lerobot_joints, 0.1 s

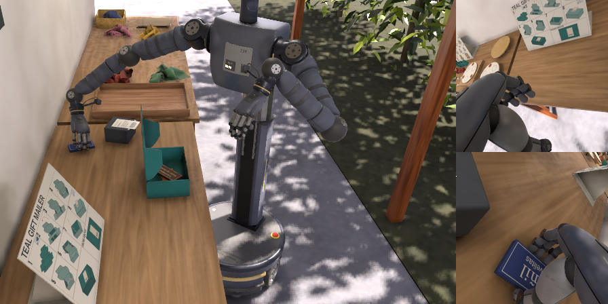R joints 42 62 -84 31 157 -63 -127, 427 -600 16, 11 -6 -99, 50 87 0, 59, tips 15 8 125, 21 83 126, 4 81 126, -13 78 121, -27 59 109. L joints 43 46 -22 134 56 -104 37, 451 213 365, 0 0 -100, -97 26 0, 68, tips 15 -5 125, 21 -88 126, 4 -88 126, -13 -89 122, -27 -90 108. Torso joints 809. Base. Camera 1582 772 1062, -75 -40 -53, -50 86 5
{"right_j1.pos": 42.3, "right_j2.pos": 62.3, "right_j3.pos": -84.0, "right_j4.pos": 30.7, "right_j5.pos": 157.0, "right_j6.pos": -63.0, "right_j7.pos": -127.0, "right_grip.pos": 61, "right_thumb_x.pos": 15.2, "right_thumb_y.pos": 8.1, "right_thumb_z.pos": 124.5, "right_index_x.pos": 20.9, "right_index_y.pos": 82.8, "right_index_z.pos": 125.6, "right_middle_x.pos": 4.3, "right_middle_y.pos": 80.5, "right_middle_z.pos": 125.7, "right_ring_x.pos": -12.8, "right_ring_y.pos": 78.3, "right_ring_z.pos": 121.4, "right_little_x.pos": -27.1, "right_little_y.pos": 59.4, "right_little_z.pos": 109.4, "left_j1.pos": 43.0, "left_j2.pos": 46.5, "left_j3.pos": -21.8, "left_j4.pos": 133.6, "left_j5.pos": 56.1, "left_j6.pos": -104.4, "left_j7.pos": 37.1, "left_grip.pos": 71, "left_thumb_x.pos": 15.1, "left_thumb_y.pos": -5.3, "left_thumb_z.pos": 124.6, "left_index_x.pos": 21.2, "left_index_y.pos": -88.1, "left_index_z.pos": 125.5, "left_middle_x.pos": 3.9, "left_middle_y.pos": -88.4, "left_middle_z.pos": 125.6, "left_ring_x.pos": -12.9, "left_ring_y.pos": -89.1, "left_ring_z.pos": 121.9, "left_little_x.pos": -27.4, "left_little_y.pos": -90.3, "left_little_z.pos": 108.4, "t1.pos": 809.3, "forward.pos": 0.0, "left.pos": 0.0, "turn_left.pos": 0.0}

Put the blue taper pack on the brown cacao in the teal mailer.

{"right_j1.pos": 42.3, "right_j2.pos": 61.9, "right_j3.pos": -84.2, "right_j4.pos": 30.0, "right_j5.pos": 156.7, "right_j6.pos": -63.0, "right_j7.pos": -127.0, "right_grip.pos": 53, "right_thumb_x.pos": 15.2, "right_thumb_y.pos": 15.1, "right_thumb_z.pos": 124.5, "right_index_x.pos": 20.9, "right_index_y.pos": 79.8, "right_index_z.pos": 125.6, "right_middle_x.pos": 4.3, "right_middle_y.pos": 78.5, "right_middle_z.pos": 125.7, "right_ring_x.pos": -12.8, "right_ring_y.pos": 77.3, "right_ring_z.pos": 121.4, "right_little_x.pos": -27.1, "right_little_y.pos": 78.4, "right_little_z.pos": 109.4, "left_j1.pos": 43.2, "left_j2.pos": 46.3, "left_j3.pos": -22.0, "left_j4.pos": 133.5, "left_j5.pos": 56.0, "left_j6.pos": -104.5, "left_j7.pos": 37.2, "left_grip.pos": 71, "left_thumb_x.pos": 15.2, "left_thumb_y.pos": -5.5, "left_thumb_z.pos": 124.6, "left_index_x.pos": 21.2, "left_index_y.pos": -88.3, "left_index_z.pos": 125.5, "left_middle_x.pos": 3.9, "left_middle_y.pos": -88.6, "left_middle_z.pos": 125.7, "left_ring_x.pos": -12.9, "left_ring_y.pos": -89.2, "left_ring_z.pos": 121.9, "left_little_x.pos": -27.4, "left_little_y.pos": -90.5, "left_little_z.pos": 108.4, "t1.pos": 809.1, "forward.pos": 0.0, "left.pos": 0.0, "turn_left.pos": 0.0}
